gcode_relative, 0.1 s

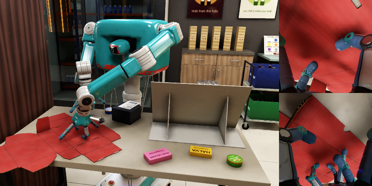R 380 -14 79, 3 12 -99, 31 94 12, 43, tips 0 -28 111, 95 0 110, 0 28 111, -95 0 110. L 510 48 13, -8 -32 -94, 27 90 -34, 44, tips 0 29 111, 94 0 111, 0 -28 111, -95 0 110. Base. Camera 1194 798 535, -81 -50 -31, -53 85 1

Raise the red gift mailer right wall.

T1 G91 G1 X0.5 Y3.9 Z0.1 A0.1 B0.2 C0.6 S42.8
T2 G91 G1 X-0.6 Y5.0 Z-0.3 A-0.1 B-0.1 C0.7 S42.7
M100 (base) 0.0 0.3 -0.4
